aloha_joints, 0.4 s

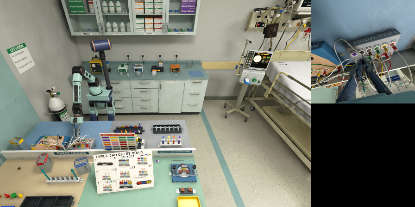R joints 0 39 1 107 -1 -5 0, 688 7 951, 64 1 -77, -2 100 0, 10. Torso joints 400. Base. Camera 1673 771 2056, -81 -1 -59, -1 100 0
[0.000, 0.675, 0.011, 1.859, -0.020, -0.084, 0.001, 0.07, 0.400, 0.000, 0.000, 0.000]

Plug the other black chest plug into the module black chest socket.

[-0.001, 0.690, 0.010, 1.851, -0.019, -0.091, 0.001, 0.00, 0.400, 0.000, 0.000, 0.000]
